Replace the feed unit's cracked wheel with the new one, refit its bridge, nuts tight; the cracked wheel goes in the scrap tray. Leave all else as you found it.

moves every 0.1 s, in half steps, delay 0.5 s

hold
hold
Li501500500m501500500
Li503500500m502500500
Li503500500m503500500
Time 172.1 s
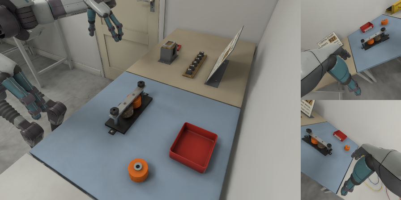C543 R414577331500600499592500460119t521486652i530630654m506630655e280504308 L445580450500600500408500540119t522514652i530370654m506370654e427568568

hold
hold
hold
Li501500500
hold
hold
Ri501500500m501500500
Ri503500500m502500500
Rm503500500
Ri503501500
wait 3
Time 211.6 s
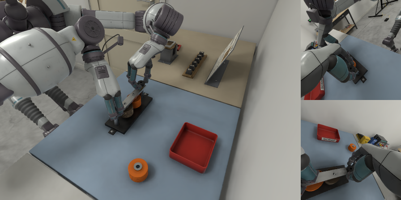C543 R467608355500600500536501407025t520535654i534580655m509580655e378565298 L489606394500600500575500566026t522466653i534419654m509420655e491586512

R498496499501412498500t502518495 L498498501498414499500t502484496i499507498
R498496499503414497500 L498498501498416499500t502483495i499507498m499508497e494474527
R497496497503416497500 L498498499498418499500
R499496496503418497500e459520490 L498498499499418498500
R499496498504418499500 L498498499499418498500
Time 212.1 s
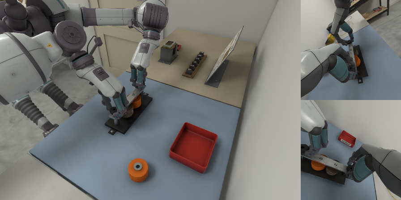C543 R467608355499600499588501453023t521536653i534580655m509579654e359565290 L489606394500600501514499599023t521464653i533421654m509421654e488583528

R499494498502420499500 L498498499501420498500e513480454
R499494498502420499500 L499498498501420498500
R498494499502420499500e532544509 L499498498501420498500e516480430
R499494498502414499500e558578518 L499498498502416499500
R499494498502404499500e588600534 L499498498504406499500
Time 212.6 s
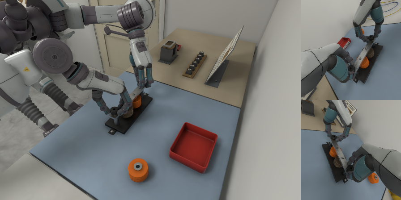C543 R467608354499600499594501535022t521537653i534580655m509579654e347571286 L489606395499600500435500576022t521464653i534421654m508422654e488577528

R497494497502408499500t501511497i499492498m500494498 L499496498504406499500t501489498i499505499m500505499e511480392
R498494499500436500500t500502500i500498500m500498500e565528528 L499496498503434497500t500497500i500501500m500501500e503462428
R498494499498466501500t500499500i500501500m500500499 L498496501503466497500t501500500i500499500m500499500e499452463
Rm500500499 Li500498500e498460486
R498496501499514502500t501499499i500501499m500500499 L498498501502512501500t501500499i500498500m500499499e496460514
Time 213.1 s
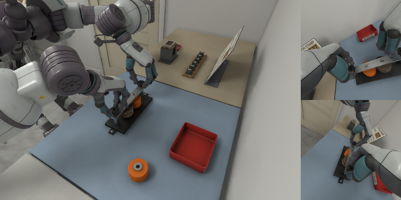C543 R467608354500600500547500588022t520537653i534580655m509580655e359587290 L488606394499600499401499515022t521464653i534421654m508422654e492573509

R498500501499556502500t501499500m500500499 L500500500502556501500e494470561
R498500501499590502500t500496500i500504500m500502500e421474468 L500498500500590500500t501504500i500496500m500496500
R499500502500598500500t500493501i499507500m500506500 L497498503498596501500t501505500i500495500m500493500
R501498502501592498500m500505499e432468477 L499498504498590501500t501506500m501492500e487538594
R501504502501586498500t501497500i499502499m500503499 L502504501499586502500t500502500m501496500
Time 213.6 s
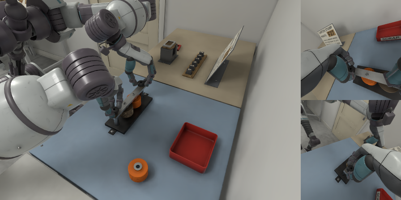C543 R467608354500600500521500598026t520536653i535582655m509583655e367591294 L488606394500600500401500486026t520466653i533419654m508420654e492563501

R500504500501584498500i500499500m500499500e465470490 L504502501499584502500i500499500
R501502502499582498500e486468494 L502500501497582503500m500501500
R499500504499582498500i500499500 L501500502497580503500
R499502502500582500500e523478506 L502502501499580502500
R502502501499582498500 L504500499499582502500
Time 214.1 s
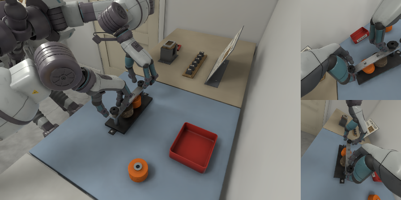C543 R467607354499600500589501545039t521529653i534588654m509589654e351585288 L488606394500600502427499569038t522472653i534414654m509412654e489567524

R502502501499580498500 L504500499499582502500
R501502502498580501500e567482519 L502502499499580502500e508542472
R502500501498584501500t500502500i500498500m500498500 L502500499499582502500t500499500i500501500m500501500e513572446
R503500503498592501500t500505500i500495500m500494500 L500502500501590502500t500496500i500504500m500505500
R503502503498596501500t500508500i500492500m500491500e597480543 L502504499501596504500t500492500i500508500m500508500
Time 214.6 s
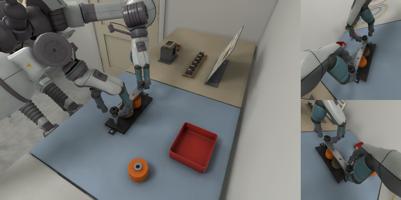C543 R466608354500600501596501472037t521530653i534587654m509587655e353578288 L489606394501600501494499600038t521471653i534414654m509413654e487572532

R502502501496572501500t500504500i500496500m500495500e571460535 L501500498501574504500i500506501m500506501e511522428
R502500499496542501500t501500500i500495500m500495500e538444522 L499500498501542502500t500497500i500501500m500501500
R500498500t502505499i500499500m500498499e514452510 L498500501502518499500t501493498i499503498m500501498
R501498502498498499500t502512497i499496499m500496498e496462501 L498498501502498499500t501486496i499506497m500504497
R498500501499460498500t502519495i499493498m500494497e457468482 L498500499502460499500m500505498
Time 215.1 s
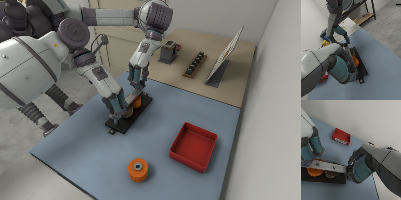C543 R467608355500600502553502415028t521534653i534582655m509582655e374575296 L489606395501600500561500579030t521468653i534417654m509417654e490585518

R498498499500422500500 L498498501500422500500t501486496i499507498m499507498
R498498499502406499500t503518495i499492497m500492497e406506460 L496498501499406498500
R499498498501408498500e409526463 L498498499498410499500
R499498498503412497500 L499498498498414499500i499507499
R498498499503414497500t501516496i499491498 L500498500498414499500t502485497m500505499
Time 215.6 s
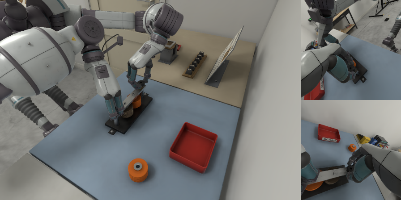C543 R467608355499600500554500416023t521536653i534580655m509579654e375564297 L489606394500600501561499580023t522463652i534420654m509420653e491586515

R498496499503416497500 L498498501498416499500e496474520
R499496498503416497500 L498498501498418499500
R499496498503418497500e466516492 L499498498499418498500
R499496498504420499500 L499500498500420500500
R499496498502420499500 L499500498499420498500
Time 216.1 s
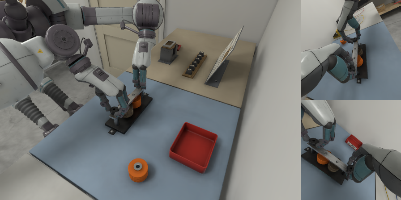C543 R467608354499600499597501475022t522537653i534580654m509579654e353569288 L489606395500600501490499599023t521464652i533420654m508421653e487581530

R499496498502418499500 L499498498501420498500e515478435
R499494498502418499500e546558513 L499498498502418499500
R498494499502412499500e573588526 L499500498504410499500
R498496499502402499500 L499498498504402499500
R498496499500426500500 L500498500503426497500e507488414
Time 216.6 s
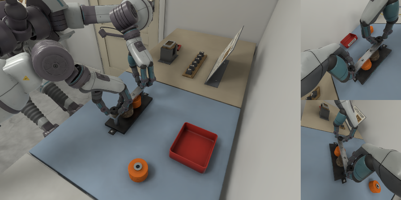C543 R467608354500600499583501555022t521537653i534580655m509580654e348574286 L488606395499600499420500560023t521464653i533420654m508421654e489576524

R498494501498466501500 L500498500503466497500
L498498501504492499500
hold
Rt504514496i498492497 Lt502486496i499505498
R496494499501496502500t502506499i499496499m500496499 L501498502500494500500t501494498i500502499m500502499e499482496
